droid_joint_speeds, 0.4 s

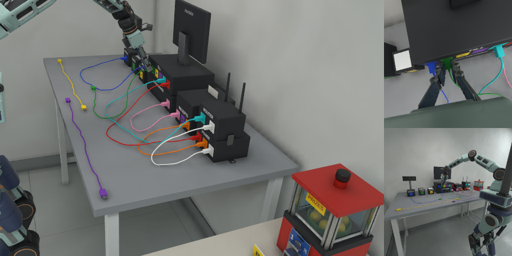R joints -11 54 29 72 -52 44 59, 698 288 991, 45 1 -89, 1 -100 0, 17. Torso joints 418. Base. Camera 156 -1297 1547, 40 79 -46, 91 -41 8

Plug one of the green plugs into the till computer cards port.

[0.01, 0.00, 0.01, 0.00, 0.00, 0.00, -0.01, 0.80, 0.000, -0.001, 0.000, 0.000]
